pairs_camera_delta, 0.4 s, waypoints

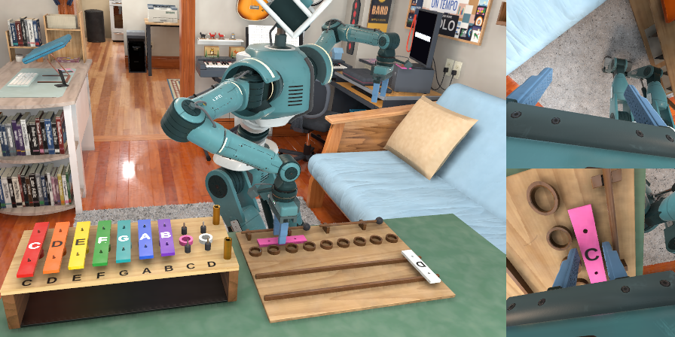R 74 188 1230, -6 91 41, -24 -42 88, 36. L 490 -283 1702, -6 91 41, -51 32 -80, 110. Base. Camera 704, 6 -91 -41

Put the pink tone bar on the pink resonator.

R: position x=+0 y=+10 z=+4 rotation rx=+0.0 ry=+0.1 rz=-0.1 | base forward=+0 left=+0 turn_left=+0.0
